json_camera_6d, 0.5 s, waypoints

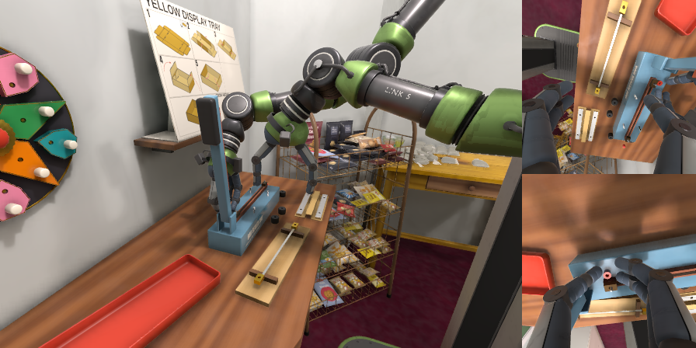R -89 83 638, -2 94 35, 43 -31 85, 18, tips 0 -18 146, 12 17 147, -12 17 146. L 49 18 568, -2 94 35, -98 -10 20, 101, tips 0 59 146, 12 -58 147, -12 -58 147. Base. Camera 382, 2 -94 -35
{"right": {"position": [-0.089, 0.083, 0.638], "rotation": [-0.904, -0.166, 0.393, 0.427, -0.308, 0.850], "gripper": 0.018, "thumb": [0.000, -0.018, 0.146], "index": [0.012, 0.017, 0.147], "middle": [-0.012, 0.017, 0.146]}, "left": {"position": [0.049, 0.018, 0.568], "rotation": [-0.218, 0.339, -0.915, -0.976, -0.100, 0.195], "gripper": 0.101, "thumb": [0.000, 0.059, 0.146], "index": [0.012, -0.058, 0.147], "middle": [-0.012, -0.058, 0.147]}, "base": [0.000, 0.000, 0.000]}

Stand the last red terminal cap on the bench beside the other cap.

{"right": {"position": [-0.090, 0.092, 0.641], "rotation": [-0.904, -0.167, 0.394, 0.427, -0.308, 0.850], "gripper": 0.018, "thumb": [0.000, -0.019, 0.146], "index": [0.012, 0.017, 0.147], "middle": [-0.012, 0.017, 0.147]}, "left": {"position": [0.050, 0.018, 0.568], "rotation": [-0.218, 0.338, -0.915, -0.976, -0.100, 0.195], "gripper": 0.100, "thumb": [0.000, 0.059, 0.146], "index": [0.012, -0.058, 0.147], "middle": [-0.012, -0.058, 0.147]}, "base": [0.000, 0.000, 0.000]}
